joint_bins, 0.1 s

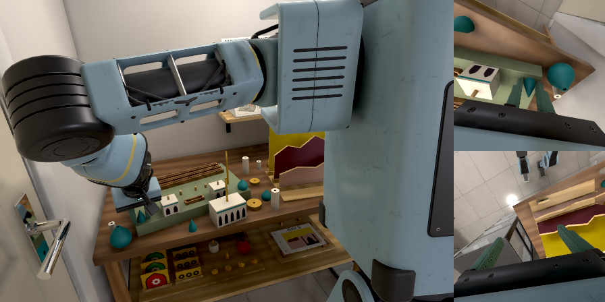R joints 100 38 -82 125 -86 97 -93, 341 -132 279, 0 0 -100, 0 100 0, 110. L joints 98 117 -128 114 -122 37 -144, 195 604 52, 32 14 -94, -38 92 0, 26. Torso joints 506. Base. Camera -433 388 513, 91 -4 -41, -7 -100 -5

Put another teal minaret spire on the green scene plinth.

128 128 128 128 128 128 128 255 128 128 128 128 128 128 128 76 128 128 128 128
